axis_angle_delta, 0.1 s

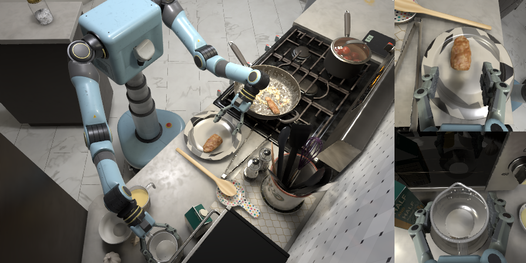R 790 -537 78, 86 -1 -52, 0 -100 2, 87. L 641 -42 73, -8 -71 -70, -99 -1 12, 74. Camera 965 -594 1036, -35 41 -85, 76 65 0

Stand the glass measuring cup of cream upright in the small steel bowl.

right position: 0.0 0.1 0.0; gripper: 10.0
left position: 0.0 0.0 0.0
